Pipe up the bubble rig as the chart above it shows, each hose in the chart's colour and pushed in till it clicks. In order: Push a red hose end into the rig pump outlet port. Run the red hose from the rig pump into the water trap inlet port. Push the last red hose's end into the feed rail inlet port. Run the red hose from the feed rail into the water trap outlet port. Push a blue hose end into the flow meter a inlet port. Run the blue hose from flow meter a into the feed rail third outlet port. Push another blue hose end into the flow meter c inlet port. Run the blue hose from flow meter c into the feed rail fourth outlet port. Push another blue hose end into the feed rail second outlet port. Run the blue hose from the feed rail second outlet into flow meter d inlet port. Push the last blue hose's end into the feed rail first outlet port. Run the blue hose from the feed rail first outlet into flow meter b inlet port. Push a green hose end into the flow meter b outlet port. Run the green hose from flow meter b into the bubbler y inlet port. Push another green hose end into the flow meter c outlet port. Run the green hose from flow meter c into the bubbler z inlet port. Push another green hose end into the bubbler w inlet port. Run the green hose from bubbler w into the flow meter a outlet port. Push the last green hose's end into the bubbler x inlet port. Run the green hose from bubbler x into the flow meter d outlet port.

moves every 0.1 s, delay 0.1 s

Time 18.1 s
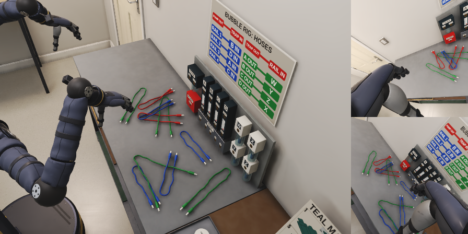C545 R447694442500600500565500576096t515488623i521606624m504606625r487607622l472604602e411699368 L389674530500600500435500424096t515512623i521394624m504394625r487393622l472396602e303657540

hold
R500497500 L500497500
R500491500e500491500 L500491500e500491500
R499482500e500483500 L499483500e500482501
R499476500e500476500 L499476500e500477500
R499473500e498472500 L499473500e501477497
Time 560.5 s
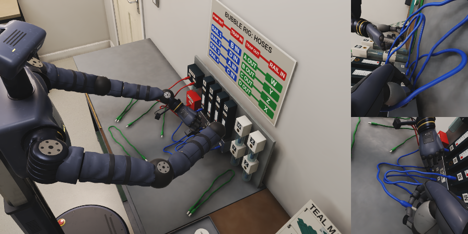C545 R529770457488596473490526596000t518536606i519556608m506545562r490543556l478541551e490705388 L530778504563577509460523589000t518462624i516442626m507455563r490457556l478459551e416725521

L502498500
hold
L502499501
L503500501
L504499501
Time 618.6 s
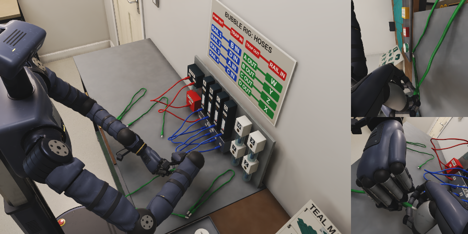C545 R503775439485599496473500596000t518536606i519556608m506545563r490543556l478542551e478722353 L496769437575562522472500596012t515472625i515434625m506457574r491460566l479461559e400746507

L503506501
hold
hold
hold
L500500500t500494500i500505500
hold
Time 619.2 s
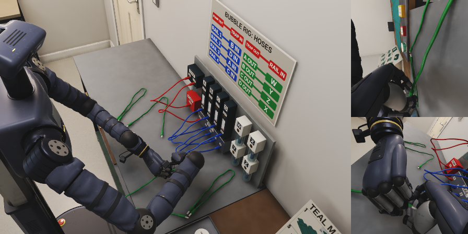C545 R503775439485599496473500596000t518536606i519556608m506545563r490543556l478542551e478722353 L497772437576562521472500596012t515472625i515434625m506457574r491460566l479461559e400746507

Lt500494500i500506500
Lt500494500i501506500
Lt500494500i501506500
Lt500500499i501506500
Lt500495498i500504498
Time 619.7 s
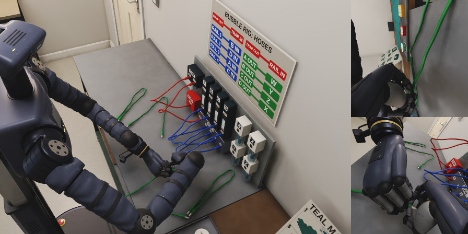C545 R503775439485599496473500596000t518536606i519556608m506545563r490543556l478542551e478722353 L498773437576562522472500596001t515465625i516442626m506457574r491460566l479461559e400746507

Lt500490497i501508497m501500498r500499498l500500498
Rt502514493i503485489 Lt501485496i502510496m501500497r500500497
Lt501487496m500500497l501500497
Lm500500497r499500497
Li501511496m500500497l501499497
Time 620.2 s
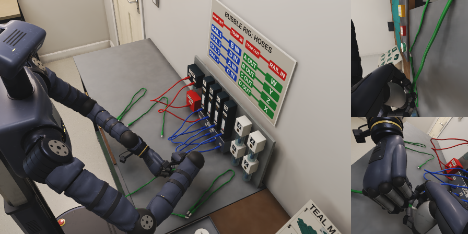C545 R503775439485599496473500596000t518536606i519556608m506545563r490543556l478542551e478722353 L498773437576562522472500596000t515464625i517443626m506456571r491460563l479461557e400746507

Lm500500497r500500497
hold
Lm500500497r500499497l500500498
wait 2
Lt502481493i503517493m500499498r500499499l500499499
Lt503473488i505526487m500499498
Lt503472488i505527487m500499498r500499499l500499499
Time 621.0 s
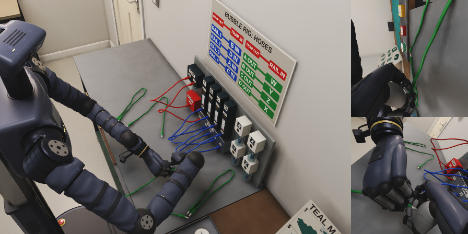C545 R503775439485599496473500596000t518536606i519556608m506545563r490543556l478542551e478722353 L498773437576562522472500596000t515464624i516443626m506456565r490459558l479460552e400746507

Lm500500498r499499498l500499499
hold
Lt503472487
Rt502511495i502488493
Rt501504499i501496498
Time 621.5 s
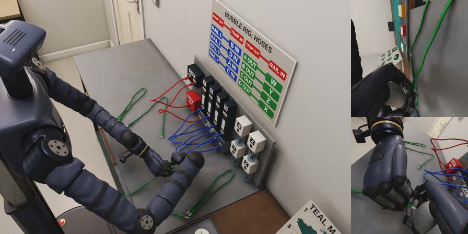C545 R503775439485599496473500596000t518536606i519555608m506545563r490543556l478542551e478722353 L498773437576562522472501596000t516463624i517443626m507455563r490458556l478458551e400746507

Rt500499500i500501500 L499500500
Rt500498500i500502500
Rt500497500i500503499 Li505528486r500499500
Rt500496501i500504500
Rt500493501i499508500m500499505r500498503l500498504
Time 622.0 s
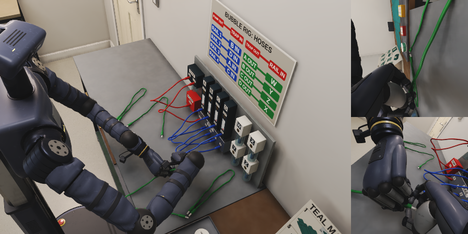C545 R503775439485599496473500596005t518532607i519559607m506545563r490543556l478542551e478722353 L497773437576562521472501596000t515462624i516443626m507455563r490457556l478458551e400746507

Rt500495500m500498507r500499503l500499503
Rt500499499i499504500m500499507r500498506l501498505
Rm500500506r500500504l501500503
Rm500501504r500500504l500500503
Rm500501503r500500502l500500502
